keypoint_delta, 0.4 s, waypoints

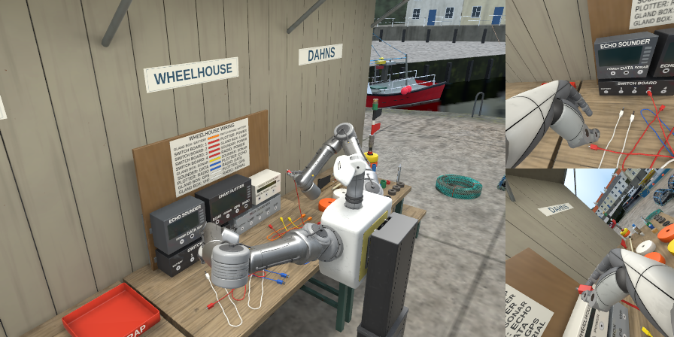R 192 789 1822, -75 5 66, 66 0 75, 1, tips 17 39 133, 17 63 135, 7 49 68, -11 46 60. L -188 914 1223, 12 91 41, 96 0 -28, 16, tips 15 -28 134, 16 -74 135, 7 -47 80, -11 -44 71. Base. Camera 1168, -1 38 92, 100 3 0

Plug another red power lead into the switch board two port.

R509368491507444503501444496t504536481i508463479m500499500r500499500 L500500500504500499496500501t500500500i500500500m500500500r500501499 B500500500
